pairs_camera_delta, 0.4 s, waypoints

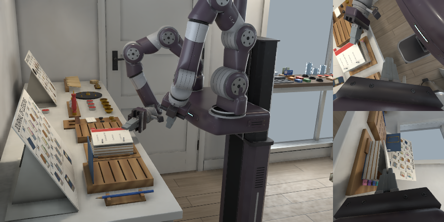R -164 71 1454, -49 35 -80, 7 -90 -44, 3. L 13 46 1321, -21 67 71, 88 44 -16, 0. Base. Camera 1426, 3 -96 -28

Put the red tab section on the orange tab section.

R: position x=+1 y=+1 z=+0 rotation rx=+1.4 ry=-0.3 rz=+0.6 grip=+14 | L: position x=+0 y=+0 z=+0 rotation rx=+0.0 ry=+0.0 rz=+0.1 grip=+1 | base forward=+0 left=+0 turn_left=+0.0
